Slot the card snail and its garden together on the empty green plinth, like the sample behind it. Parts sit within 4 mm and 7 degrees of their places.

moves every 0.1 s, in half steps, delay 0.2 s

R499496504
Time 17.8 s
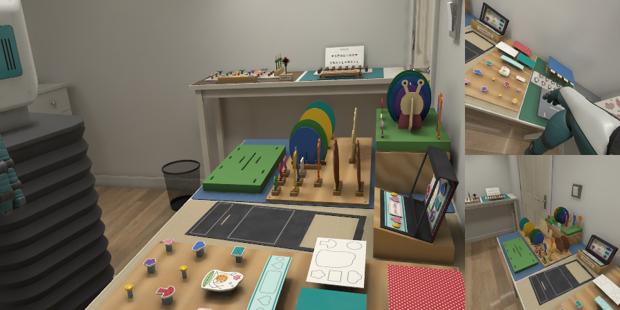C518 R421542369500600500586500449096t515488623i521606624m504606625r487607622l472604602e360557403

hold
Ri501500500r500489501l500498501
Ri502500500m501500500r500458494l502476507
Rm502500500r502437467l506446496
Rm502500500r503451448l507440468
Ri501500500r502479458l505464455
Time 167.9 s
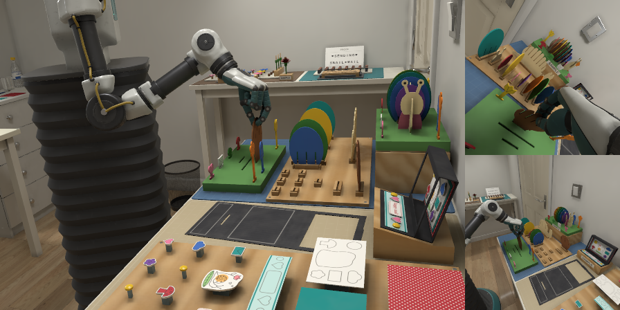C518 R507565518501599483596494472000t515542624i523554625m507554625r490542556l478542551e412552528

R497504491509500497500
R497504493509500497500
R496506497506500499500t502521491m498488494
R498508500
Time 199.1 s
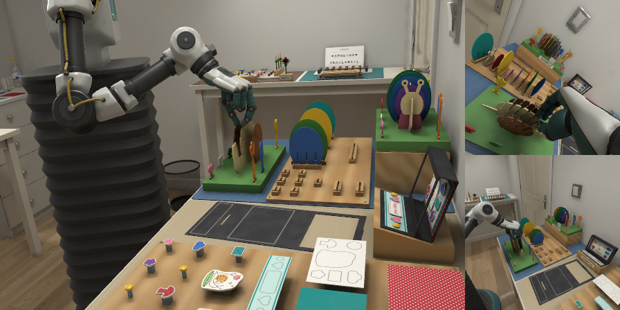C518 R495561505506600497592493463005t511537624i521557625m504557625r490543556l478542551e394547505

hold
hold
hold
hold
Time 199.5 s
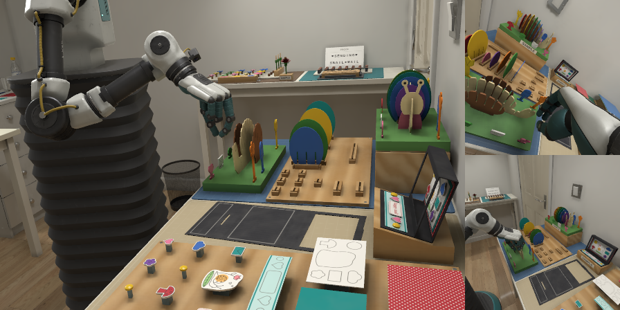C518 R486561492507600497590493456005t511537624i521557625m504557625r490543556l478542551e389548504

hold
hold
hold
hold
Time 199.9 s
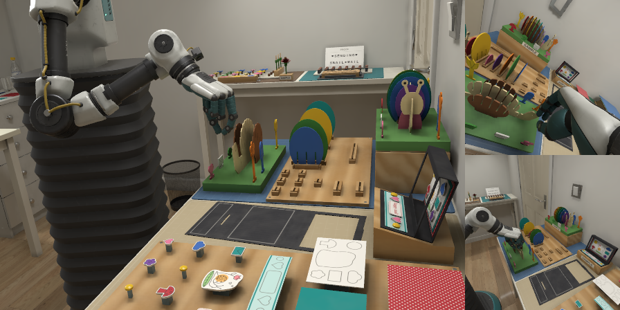C518 R487561494506600497590493456005t511537624i521557625m504557625r490543556l478542551e389547502

hold
hold
hold
R515496507498484498500t504496501i503504500m502504500r500498507l501498506
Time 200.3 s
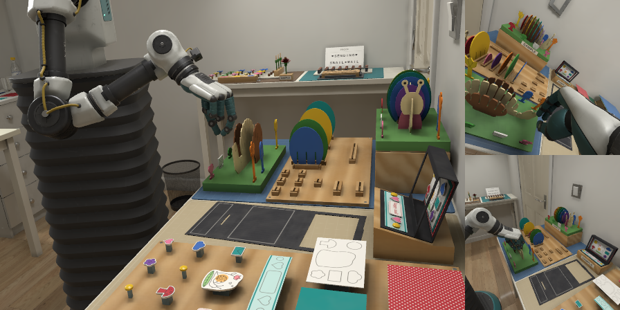C518 R487561494506600497590493456005t511537624i521557625m504557625r490543556l478542551e389548503

R530494513494470497500
R542492518495460495500m502503500
R544492518495458495500r500500502
R542494518495458495500r500500502l500500502
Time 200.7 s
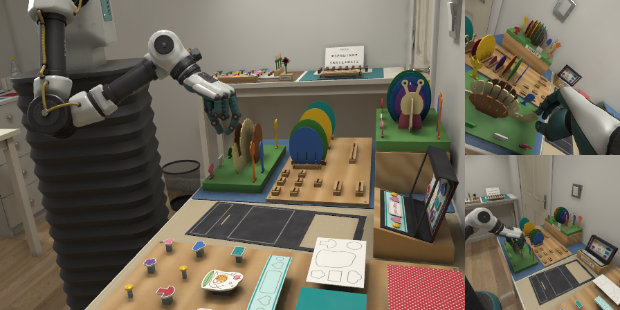C518 R490561495508600496594491468011t515534624i523560625m506560625r490541562l479540556e391547501

R542494518493458495500r500500502
R542492518493458495500r500500502l500500502
R542492518495458495500
R542492518495460495500r500499501l500499501
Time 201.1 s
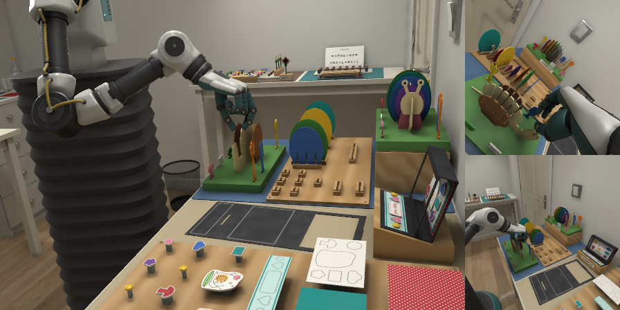C518 R499560498512599494599488496012t515533625i524561625m506560625r490541565l478540558e396545497

R542492518495460495500
R540494517495460495500
R540494517495458495500l501500500
R542492518495458495500
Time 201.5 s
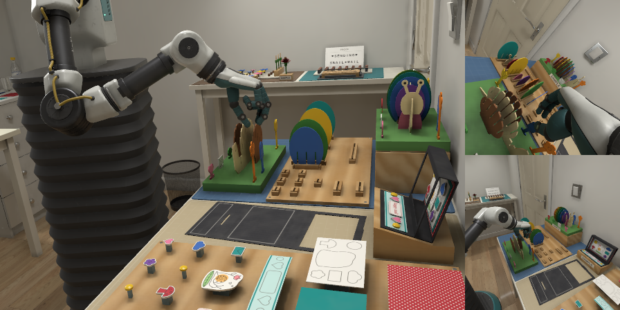C518 R507559500516598495596485524012t515533625i524561625m506560625r490540566l478539560e403543495

R542490518495458495500
R542492516495458495500
R540494515495460493500
R540492517495458493500
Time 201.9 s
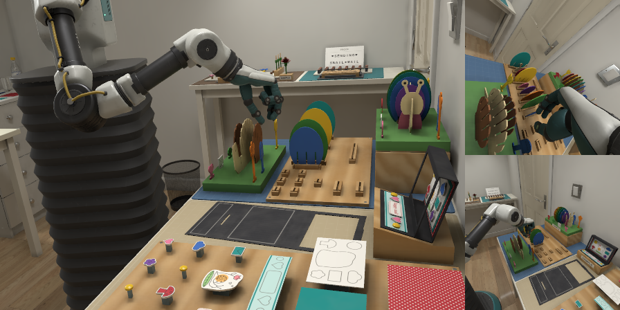C518 R515558503521598497585484550012t515533625i524561625m506560625r490540566l479539560e412541495

R540492517493458495500
R540492517493458495500
R540492517495460495500
R540492515495458495500
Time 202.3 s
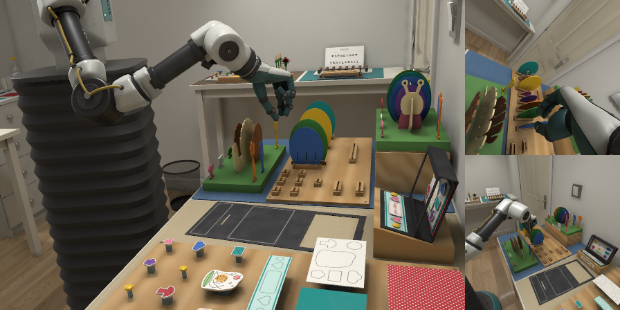C518 R523558506525597499567483572012t515533625i524561625m506560625r490540566l479539560e424538497

R540492515495458495500
R540492515493458495500
R538494517493460495500
R530502513494470497500
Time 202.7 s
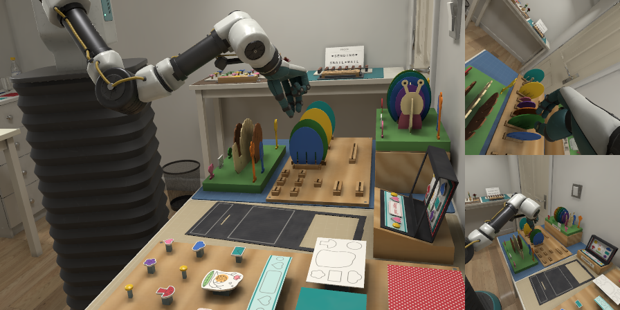C518 R532557509528596503544484588012t515533625i524561625m506560625r490540566l479539560e437533501

R519510509496480497500
R509512506498488498500
hold
hold
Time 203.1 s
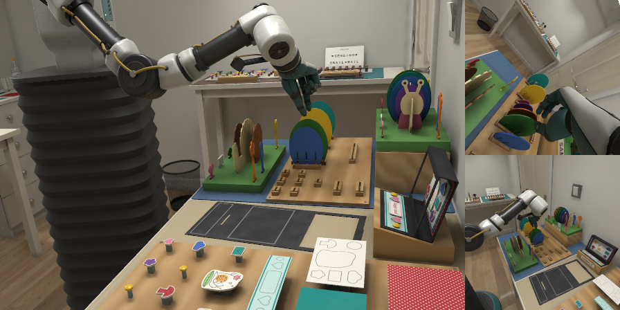C518 R538558511529596506526487596012t515533625i524561625m506560625r490540566l479539560e445528505

hold
R498498502
hold
hold
hold
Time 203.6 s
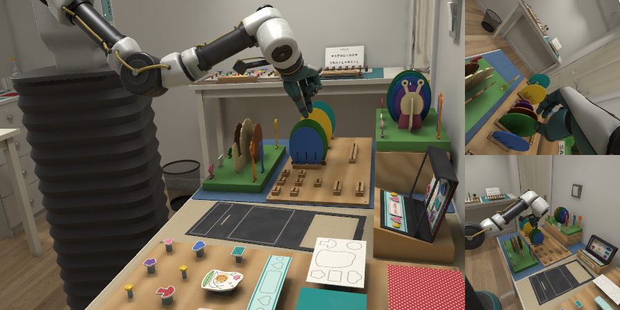C518 R538559511529595506525486596012t515533625i524561625m506560625r490540566l479539560e446528505

hold
hold
R496494501
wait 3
R498510502500498502500
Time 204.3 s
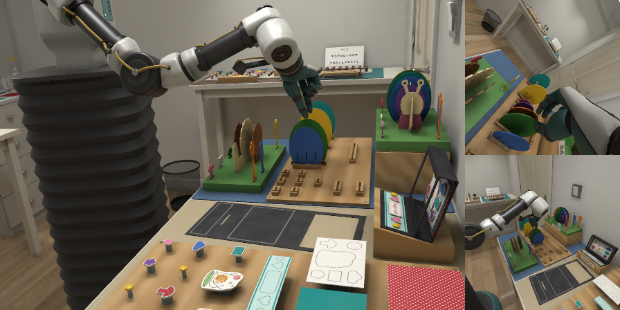C518 R538559511529595506525486596012t515533625i524561625m506560625r490540566l479539560e445528505

R500524502502498502500
R500532502
R500526502
R496514501
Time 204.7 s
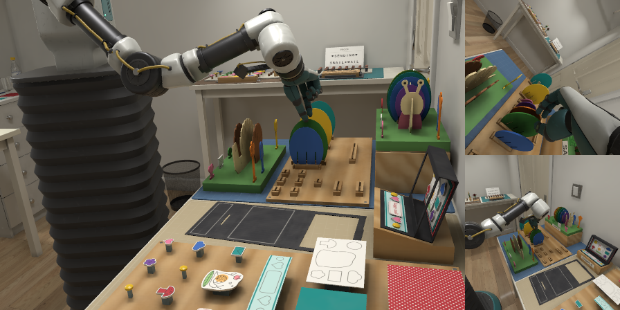C518 R538563511528596507524486596012t515533625i524561625m506560625r490540566l479539560e446528506

R496504501
hold
hold
Rt500505500i500496500m500495500
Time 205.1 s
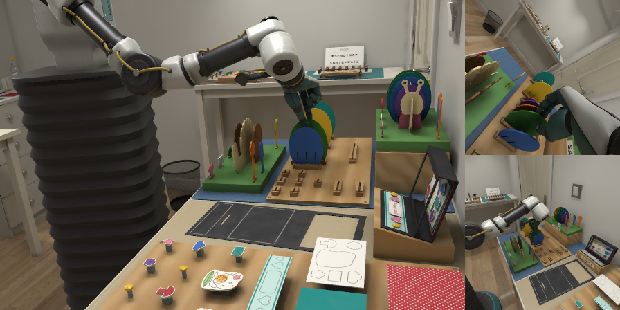C518 R538566511528596507524486596012t515533625i524561625m506560625r490540566l479539560e446528506

hold
Rt500505500i500496500m500495500
Rt500505500i500496500m500495500
Rt500505500i500496500m500495500
Rt500500499i500495500m500500499
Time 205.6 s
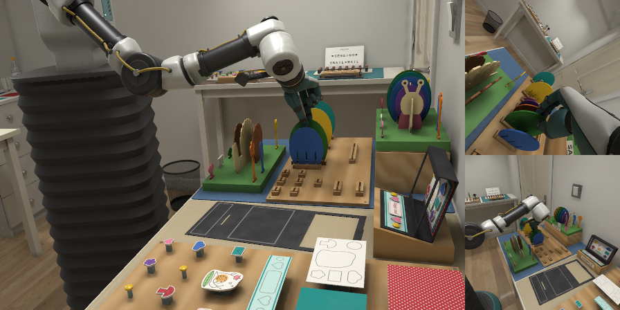C518 R538566511528596507524486596003t515538625i524557625m506555625r490540566l479539560e446528506

Rt500504499i500499500m500498499
Rt501511497i499498499m499495498r500500499l500500499
Rt502518494i498495498m499492497r500500497l500500497
Rt502521492i498492496m499490495
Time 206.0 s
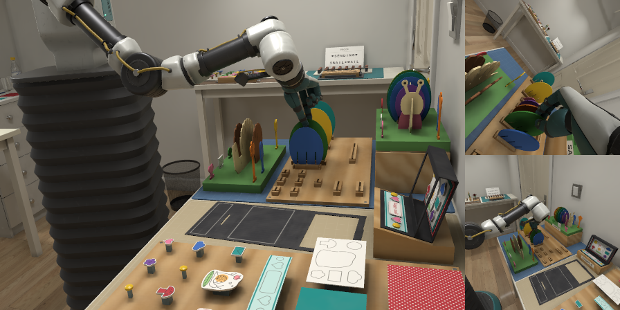C518 R538565511528596507524486596000t515539625i524554626m507554626r490540566l479539560e446528506

Rt502519492i498491496r500500497l501501497
Rt502519492m499489494r500500497
Rr500500497l501501498
Rr500500497l500500498
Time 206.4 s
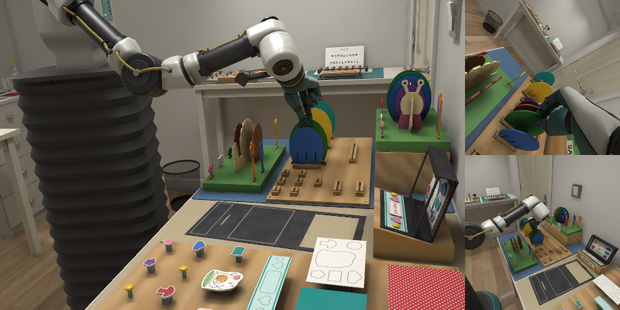C518 R538565511528596507524486596000t515542624i524554625m506554626r490540562l479540556e446528506

hold
Rr500501497l500500498
R498482502
R498458502
R493430503r500501499l500501499
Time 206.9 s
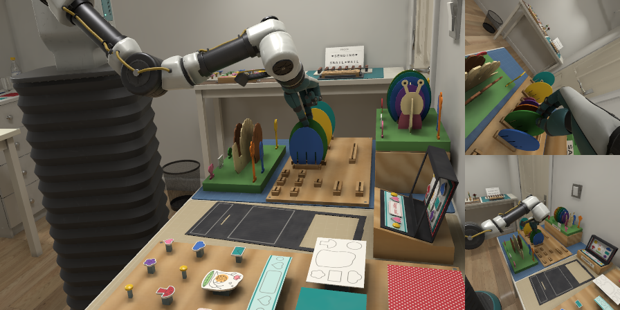C518 R538565511528596507524486596000t515542624i524554625m505554626r490541558l479540553e446528506

R483408505
R466400508
R447402511r499501499l500501499
R429418514
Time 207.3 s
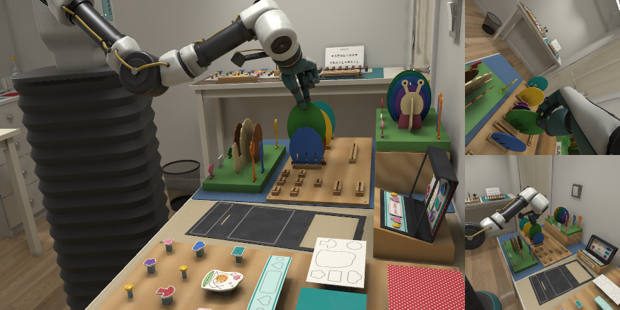C518 R535550511528596507524486596000t515542624i524554625m505553625r490541557l478541552e445527502

R412432515502502500500
R402446517
R397454518
R401460521502500502500
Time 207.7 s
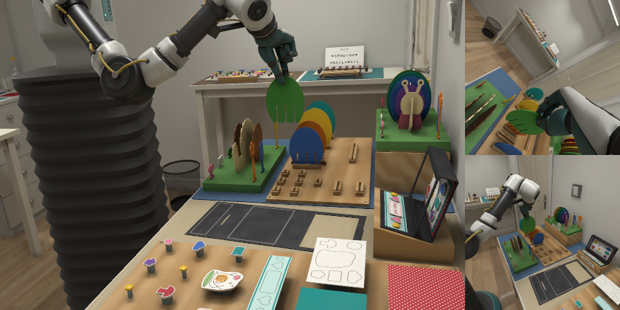C518 R520536514529596507525486596000t515542624i524554625m505553625r490542556l478542551e433529491

R409468519
R430484516
R459508511
R484520507
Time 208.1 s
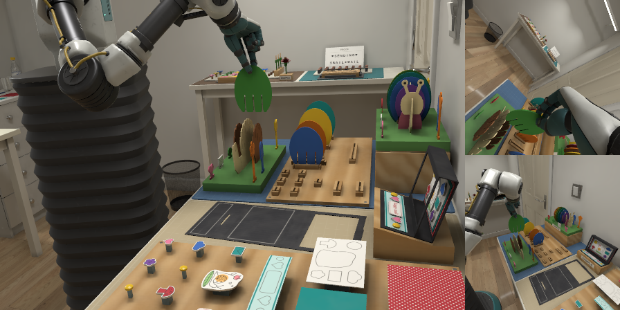C518 R502530517528596507526486596000t515542624i524554625m505553625r490542556l478542551e417524476

R497518504
hold
hold
hold
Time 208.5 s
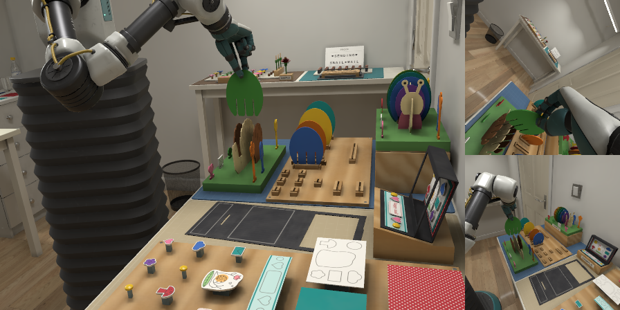C518 R500533518528596507525485596000t515542624i524554625m505553625r490542556l478542551e414524475

hold
Rt501518493i498490496m500490495r500501499
hold
hold
hold
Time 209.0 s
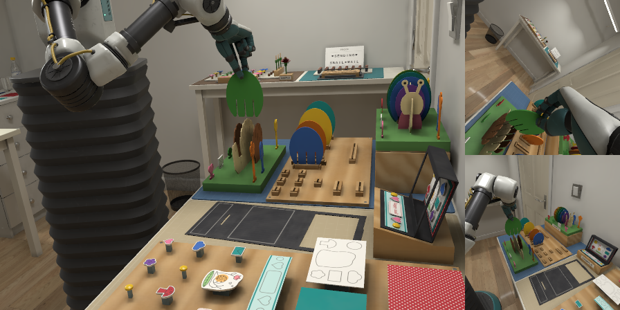C518 R500533517528596507525485596000t515541624i524554625m506553625r490543556l478542551e414524475

hold
R501498504
hold
hold
hold
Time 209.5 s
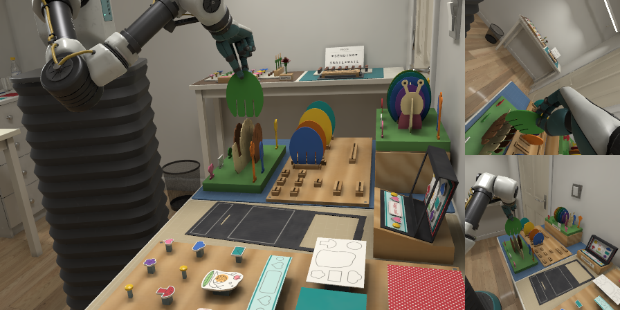C518 R501534518528596507525485596000t515541625i524554625m506553625r490543556l478542551e414525475

R502498502496500499500
R503502505494500501500
R503512505
R503522505
R500534502498500500500
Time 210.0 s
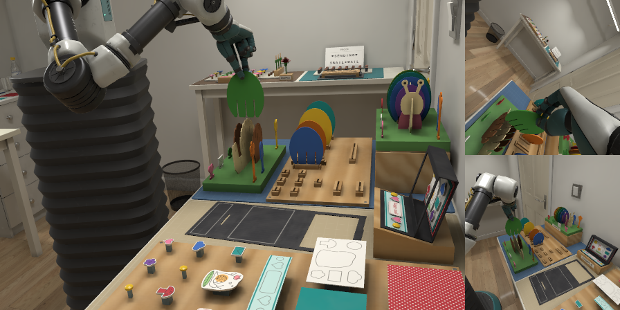C518 R501534518528596505525487596000t515541625i524554625m506553625r490543556l478542551e416527478

R500540502
R498540502
R500534502
R500522502
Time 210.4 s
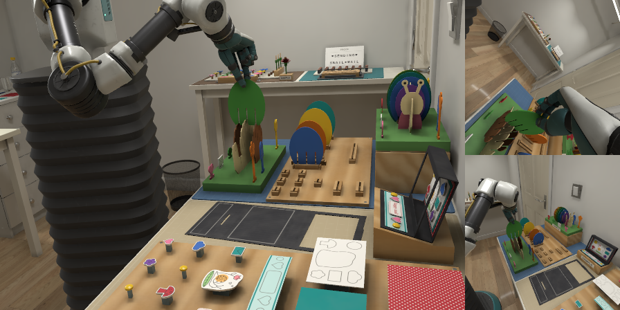C518 R501541518528596504525488596000t515541625i524554625m506553625r490543556l478542551e414531481

R502510502
hold
R499500504
hold
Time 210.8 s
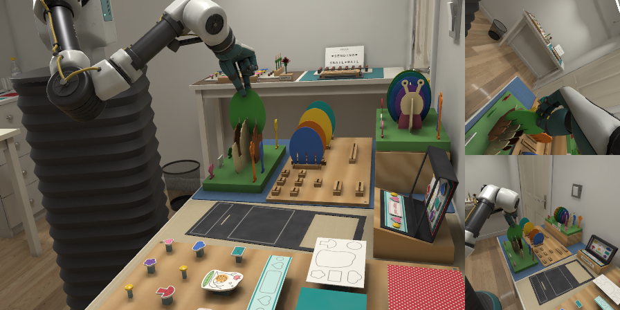C518 R501545518528596504525488596000t515541625i524554625m506553625r490543556l478542551e413532482

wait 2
R500498502
R498500502502500502500
R498504502
R498508502
R500510502
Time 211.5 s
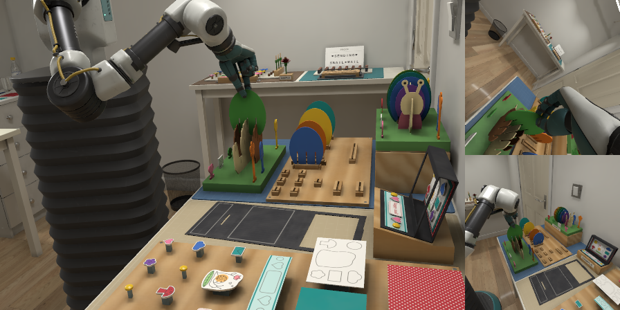C518 R501545518527596505525488596000t515541625i524554625m506553625r490543556l478542551e412532482

R500512502
R500512502
R499510504
R499510504
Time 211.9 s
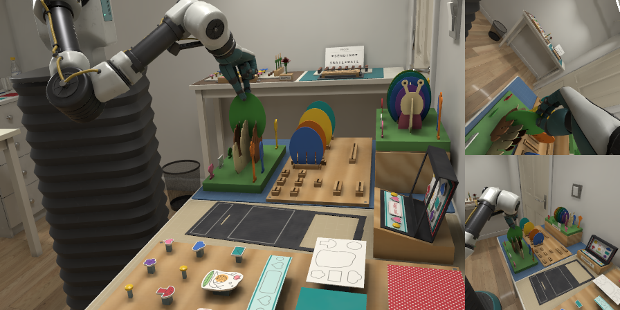C518 R501548517527596505526488596000t515541625i524554625m506553625r490543556l478542551e412533483

R500510502
R500510502
R500510502
R500512502
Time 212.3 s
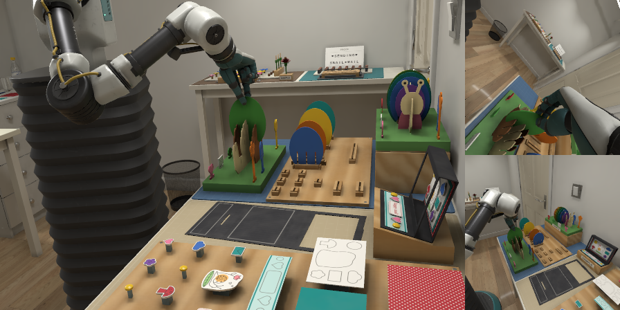C518 R501550518527596505525488596000t515541625i524554625m506553625r490543556l478542551e411534484

R500512502
R500512502
R499510504
R499510504
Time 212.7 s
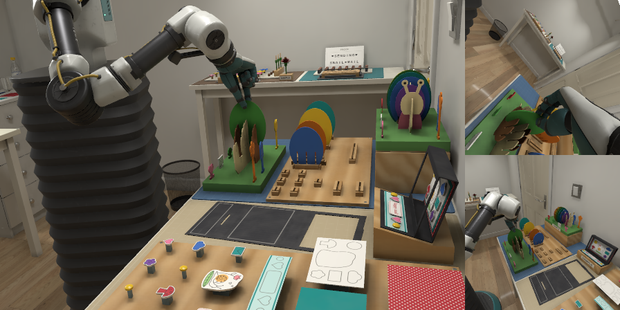C518 R501553518527596505525488596000t515541625i524554625m506553625r490543556l478542551e410535485

R500510502
R500512502
R500510502
R502510502
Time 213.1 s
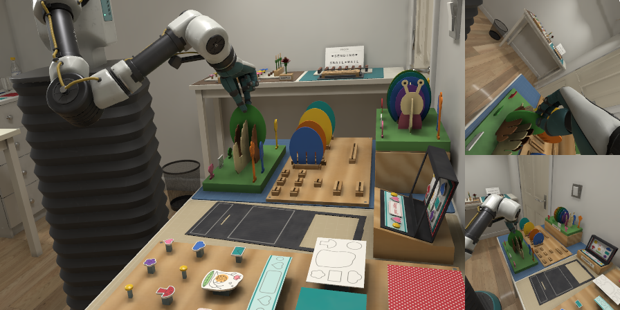C518 R501555518527596505525488596000t515541625i524554625m506553625r490543556l478542551e410536486

R502510502
R500512502
R500512502
R500508502
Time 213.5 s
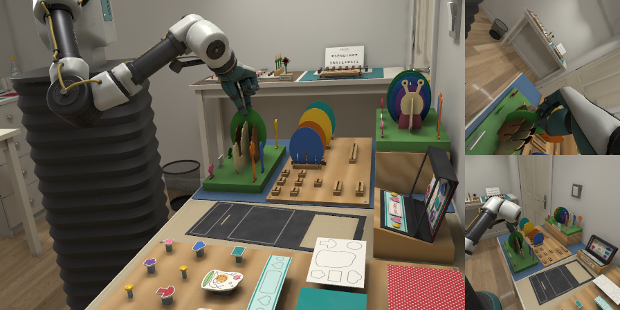C518 R501557518527596505525488596000t515541625i524554625m506553625r490543556l478542551e409537487

hold
hold
hold
hold
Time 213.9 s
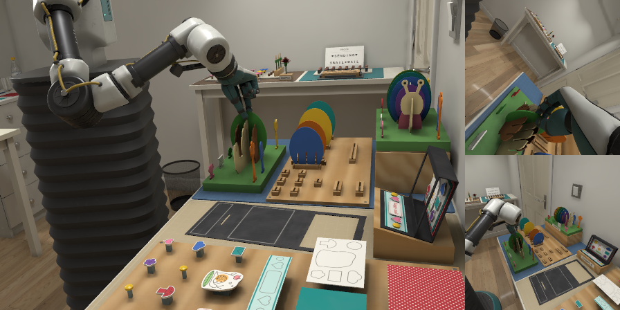C518 R501559518527596505525488596000t515541625i524554625m506554626r490543556l478542551e409537487

hold
Rt501510497i499495498m500495498
Rt500501500i500499500m500499500
Rt500498500i500502500m500502500
Rt500496500i500504500m500504500
Rt500493499i500507499m500507499r500499502l500499501
R499498504i500506500r500498506l501497503
R499498504i500502501m500503500r500499504l500499504
Rt500499500i500500501l500499503
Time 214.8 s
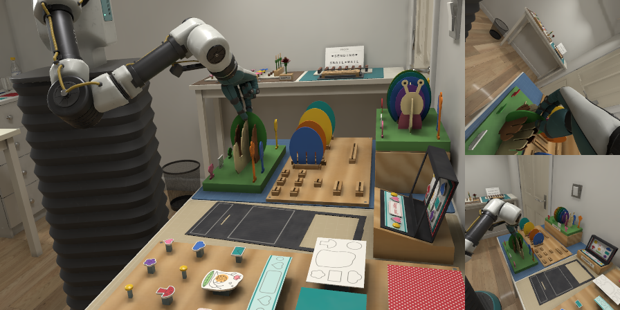C518 R501559517527596505525488596009t515535624i524559625m506559625r490542557l478541551e409537488

R500488502r500499505l500501504
R500470502l501499504
R503456507496500501500r500499504l501499504
R506456513491502506500r500500502
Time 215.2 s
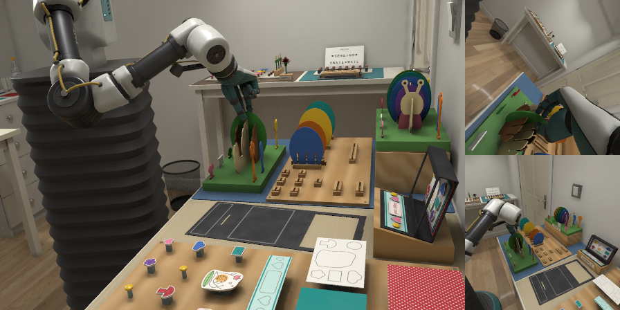C518 R501558518527596505526488596013t515533624i524561626m506561625r490540563l478540557e409537487

R511472520488506510500
R512496522486506510500
R509508520488504508500
R504508513491502506500
